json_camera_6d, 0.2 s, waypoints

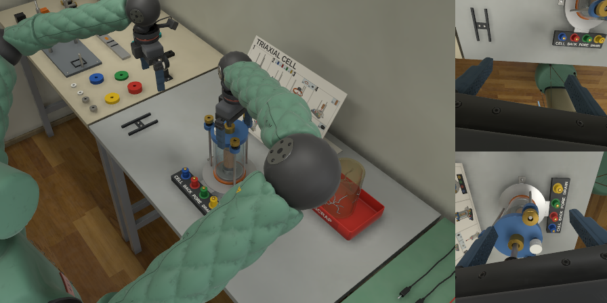R 21 -53 1313, 0 71 70, -62 55 -56, 110. L -214 -218 1366, 1 71 70, 47 62 -63, 110. Base. Camera 1151, -1 -71 -71
{"right": {"position": [0.021, -0.053, 1.313], "rotation": [0.782, 0.435, -0.446, -0.623, 0.551, -0.556], "gripper": 0.110}, "left": {"position": [-0.214, -0.218, 1.366], "rotation": [0.883, -0.336, 0.328, 0.470, 0.620, -0.629], "gripper": 0.110}, "base": [0.000, 0.000, 0.000]}

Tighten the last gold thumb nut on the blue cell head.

{"right": {"position": [0.022, -0.065, 1.272], "rotation": [0.786, 0.432, -0.443, -0.619, 0.554, -0.557], "gripper": 0.110}, "left": {"position": [-0.214, -0.217, 1.365], "rotation": [0.883, -0.337, 0.327, 0.469, 0.622, -0.627], "gripper": 0.110}, "base": [0.000, 0.000, 0.001]}
